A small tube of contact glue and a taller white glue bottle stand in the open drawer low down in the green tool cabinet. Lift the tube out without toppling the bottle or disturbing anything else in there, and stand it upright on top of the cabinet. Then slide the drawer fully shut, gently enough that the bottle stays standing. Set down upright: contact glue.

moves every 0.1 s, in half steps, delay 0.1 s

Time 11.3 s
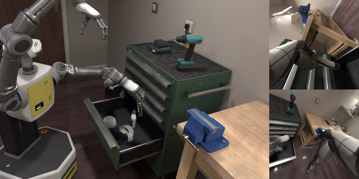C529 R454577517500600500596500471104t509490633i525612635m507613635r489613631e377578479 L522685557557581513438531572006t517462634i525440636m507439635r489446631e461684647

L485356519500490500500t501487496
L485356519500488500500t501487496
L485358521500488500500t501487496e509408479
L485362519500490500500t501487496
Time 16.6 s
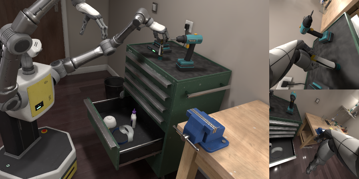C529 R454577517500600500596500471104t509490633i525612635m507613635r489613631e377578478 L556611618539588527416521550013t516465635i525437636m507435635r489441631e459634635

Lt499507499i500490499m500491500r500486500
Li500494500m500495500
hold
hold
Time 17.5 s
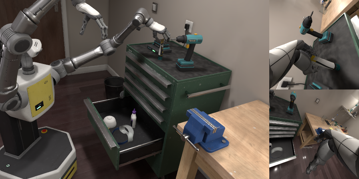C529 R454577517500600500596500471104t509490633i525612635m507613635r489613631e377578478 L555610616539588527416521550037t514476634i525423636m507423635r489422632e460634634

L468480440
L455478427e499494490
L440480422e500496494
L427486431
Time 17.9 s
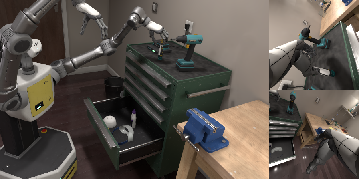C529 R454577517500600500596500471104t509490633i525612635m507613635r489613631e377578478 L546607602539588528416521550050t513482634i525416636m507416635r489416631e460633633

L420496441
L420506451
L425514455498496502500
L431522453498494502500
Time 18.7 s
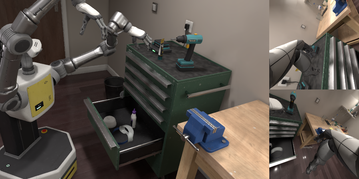C529 R454577517500600500596500471104t509490633i525612635m507613635r489613631e377578479 L519615582539588529414523545050t513482634i525416636m507416635r489416631e458636640

L456558451496494502500e493496513
L462568449498492502500e498500504
L466576446496490500500e502504500
L470584446496490500500e508510493
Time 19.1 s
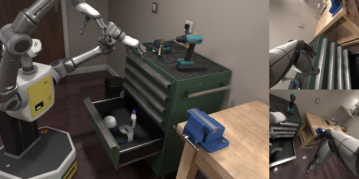C529 R454577517500600500596500471104t509490633i525612635m507613635r489613631e377578478 L511629571537588529411524540050t513482634i525416636m507416635r489416631e457635642

L474590446496490500500e509508487
L476602442496488500500e513506479
L472606438494486500500e516506471
L468606438494486500500e517500463
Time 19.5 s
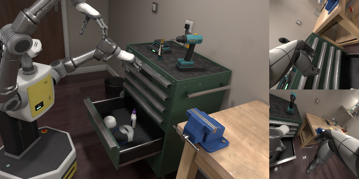C529 R454577517500600500596500471104t509490633i525612635m507613635r489613631e377578479 L506650560535589530408526531050t513482634i525416636m507416635r489416631e459636638

L466602442496486498500e515490457
L460600443496486498500e514484449
L456598443494486498500e510472437
L450596443494486500500e503458428
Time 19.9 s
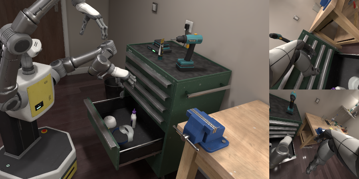C529 R454577517500600500596500470104t509490633i525612635m507613635r489613631e377578478 L498671548533589530406528520050t513482634i525416636m507416635r489416631e462633627

L446594446496486500500e502458416
L440592446496486500500e499458400
L436590446494486498500e492456388
L432586449494486498500e485458379
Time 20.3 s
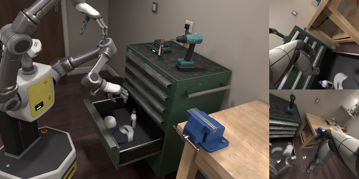C529 R454577516500600500596500471104t509490633i525612635m507613635r489613631e377578479 L487691537531590530405529510050t513482634i525416636m507416635r489416631e461623607

L428584451494486500500e481472371
L422584451496486500500e483490369
L418582452496488500500e474498363
L414580450496488500500e475516367
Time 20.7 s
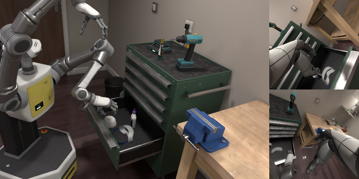C529 R454577516500600500596500471104t509490633i525612635m507613635r489613631e377578479 L471709527529591531405530500050t513482634i525416636m507416635r489416631e456619580

L408580450496488500500e473536370
L408580452496488500500e459536369
L413578454496490498500e455542379
L423576461496492500500e467558402
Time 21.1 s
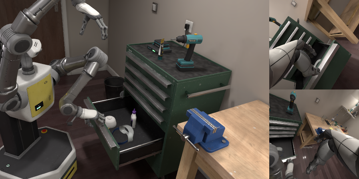C529 R454577516500600500596500470104t509490633i525612635m507613635r489613631e377578479 L453726517528591531405531491050t513482634i525416636m507416635r489416631e448626553

L440574470498494500500e481568425
L463574481498496500500e490566447
L479574489e497564462
L492558499e503550480
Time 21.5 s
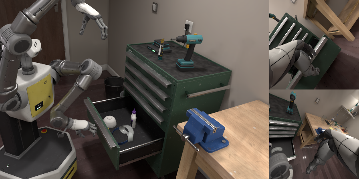C529 R454577516500600500596500471104t509490633i525612635m507613635r489613631e377578479 L444742512527591531406532488050t513482634i525416636m507416635r489416631e445640540

L498538502e505534492
L500520502e504516498
hold
hold
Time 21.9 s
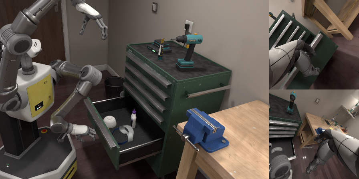C529 R454577516500600500596500471104t509490633i525612635m507613635r489613631e377578479 L444747512527592530406531488050t513482634i525416636m507416635r489416631e445644538

hold
hold
L500498502
L502498504
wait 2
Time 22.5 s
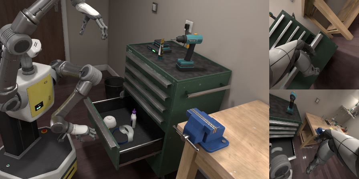C529 R454577516500600500596500471104t509490633i525612635m507613635r489613631e377578479 L444747512527592530406531488050t513482634i525416636m507416635r489416631e445644538

L498500502
hold
L500500502
L506506506
L513516509
L523526516498498500500
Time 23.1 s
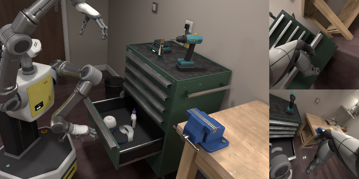C529 R454577516500600500596500471104t509490633i525612635m507613635r489613631e377578479 L445748513527591530406531488050t513482634i525416636m507416635r489416631e446645539

L534530522
L542524525
L544516527
L542506523498500500500e533512540
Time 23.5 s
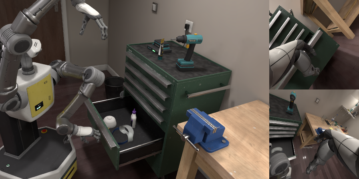C529 R454577516500600500596500471104t509490633i525612635m507613635r489613631e377578478 L453754517526592530406531487050t513482634i525416636m507416635r489416631e451648543

L538502521e540518549
L546500527e538512551
L556500532
L567500537r499496501
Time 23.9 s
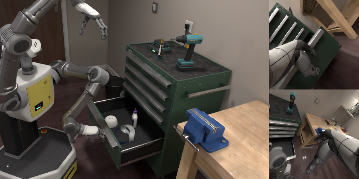C529 R454577516500600500596500470104t509490633i525612635m507613635r489613631e377578478 L461755522526592530406531487049t513482634i525416636m507418635r489419631e457650552

L573500539m499497501r499496501
L577500543r499495501
L577498543e538508582
L577498543r500496500e540520591
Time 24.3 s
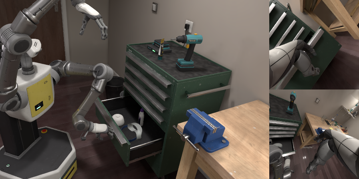C529 R454577516500600500596500471104t509490633i525612635m507613635r489613631e377578478 L476755529526592530406531487050t513482634i525416636m506417636r488417632e464649565

L577498543m500498500r500496500e537526592
L577498543r500495500e530526588
L577498543e524526585
L579498543e517518575
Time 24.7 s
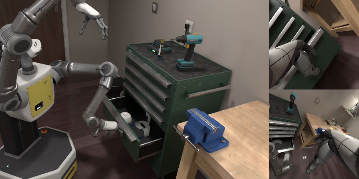C529 R454577516500600500596500471104t509490633i525612635m507613635r489613631e377578478 L491755538526592530406531487050t513482634i525416636m506416636r489416631e470654582

L579498543e513512565
L577498541e511518567
L577498541e509522568
L577498541e504510554
